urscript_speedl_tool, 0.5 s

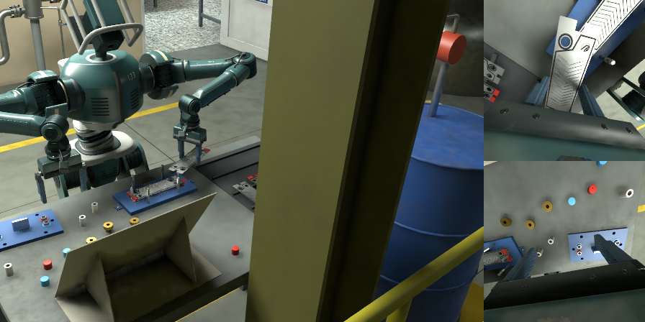R -471 871 1270, 1 100 0, -77 0 -63, 110. L -133 940 1630, 1 100 1, -90 0 44, 58. Base. Camera 1041, 3 50 87, 100 -6 0

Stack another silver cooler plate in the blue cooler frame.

speedl(in_tool([0.000, 0.000, 0.000, 0.00, 0.00, 0.00]), a=5) # right
rq_move(0) # right
speedl(in_tool([0.229, 0.091, -0.005, 0.01, 0.00, 0.73]), a=5) # left
rq_move(133) # left
set_base([0.000, 0.000, 0.000])
